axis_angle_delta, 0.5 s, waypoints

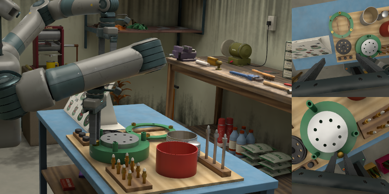R 414 6 84, 0 0 -100, -61 -79 0, 27. L 546 261 325, 0 0 -100, 0 -100 0, 128. Base. Camera -115 -1632 646, 40 89 -22, 92 -40 4

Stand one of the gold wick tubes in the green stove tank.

right position: 0.0 -0.1 1.4; rotation: 0.00 -0.06 -1.00 0.8; gripper: 4.2
left position: 0.0 0.0 0.0; rotation: 0.44 -0.90 0.02 0.3
base: -0.1 -0.1 0.0
